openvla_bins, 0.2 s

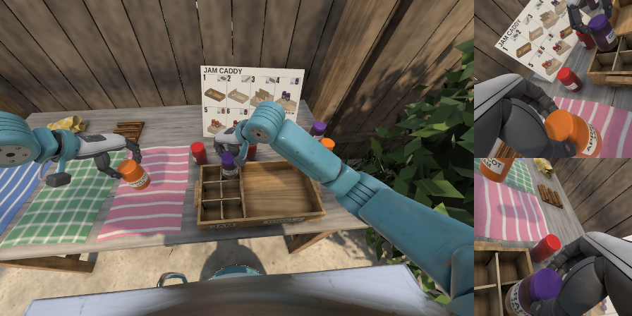R -29 -3 550, 0 60 80, -75 -53 40, 43, tips 15 14 124, 21 72 125, 4 72 125. L -303 23 475, 0 60 80, -50 69 -52, 43, tips 16 -15 124, 20 -74 125, 5 -73 126. Base. Camera 1395, 0 -60 -80

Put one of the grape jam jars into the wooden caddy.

128 133 135 128 128 128 75 128 128 128 128 128 128 128 128 128 128 128 128 128 128 128 75 128 128 128 128 128 128 128 128 128 128 128 128
